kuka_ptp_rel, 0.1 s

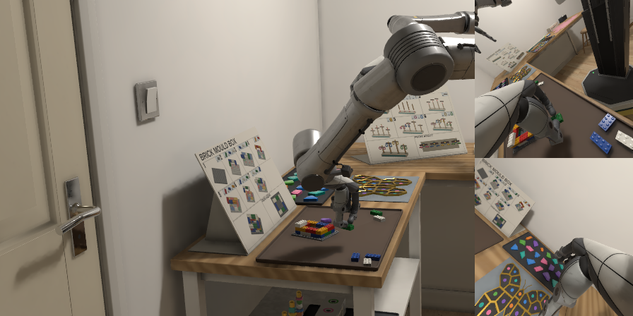R joints 35 103 -28 112 -92 58 -149, 526 -421 297, 0 0 -100, 100 0 0, 104, tips 9 -10 133, 25 112 135, 7 113 135, -11 113 131. L joints 88 52 -125 80 -17 53 62, 580 184 64, -3 -1 -100, 43 90 -2, 2, tips 18 -37 122, 19 -63 123, 7 -47 72, -11 -45 64. Torso joints 721. Camera 469 1637 528, 24 -95 -19, -97 -23 -6

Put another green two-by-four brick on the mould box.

R: PTP_REL {A1 -0.04, A2 0.07, A3 0.00, A4 0.03, A5 0.04, A6 -0.07, A7 0.00}
L: PTP_REL {A1 -0.23, A2 -2.90, A3 0.43, A4 -4.24, A5 1.09, A6 1.84, A7 0.35}
L: GRIP(0.0)
